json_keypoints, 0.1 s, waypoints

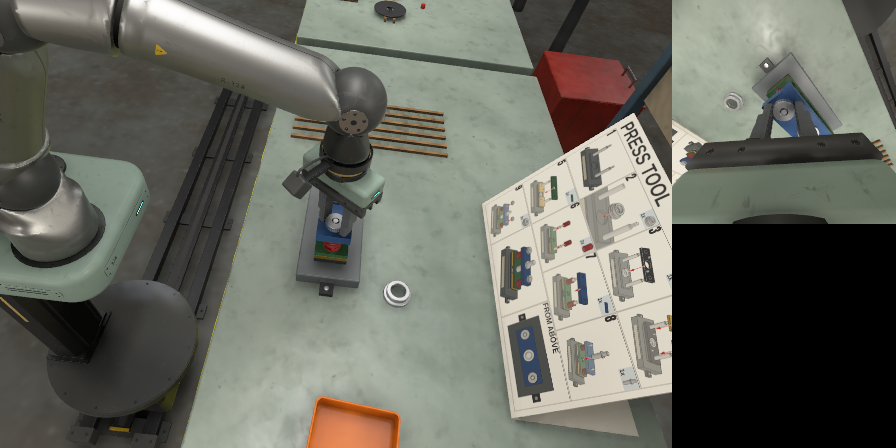R 571 -36 127, 0 1 -100, -82 57 0, 31. Base. Camera 558 -449 649, 2 61 -79, 99 9 9
{"arm": {"points": [570.3, -36.9, 247.0, 591.5, -50.8, 127.0, 549.5, -21.9, 127.1]}, "base": [0.0, 0.0, 0.000]}

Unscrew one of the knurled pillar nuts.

{"arm": {"points": [570.5, -37.5, 246.7, 580.3, -37.8, 126.6, 560.4, -36.0, 126.7]}, "base": [0.0, -0.2, 0.000]}
